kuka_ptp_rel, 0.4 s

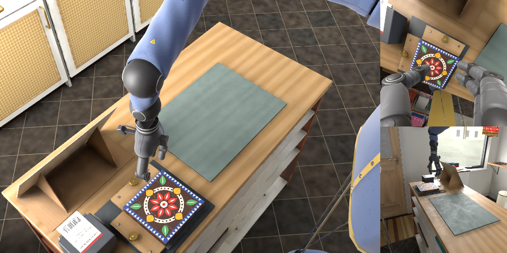R joints 97 17 -112 104 -69 1 -94, 693 30 177, 1 0 -100, 0 -100 0, 60, tips 0 -42 177, 15 41 178, -15 40 178. Torso joints 865. Base. Camera 396 609 1189, 18 -58 -79, -95 -31 1

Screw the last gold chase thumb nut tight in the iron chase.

END
